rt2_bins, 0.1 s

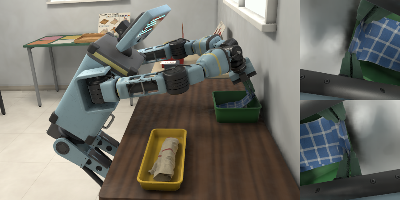R 752 -80 137, 47 13 -87, 88 -6 47, 5. L 755 11 136, 47 -11 -87, -88 -6 -47, 2. Base. Camera 474 -1522 645, -13 93 -35, 99 12 -6

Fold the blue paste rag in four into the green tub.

0 130 129 132 130 126 128 244 130 128 133 128 126 128 248 128 128 128
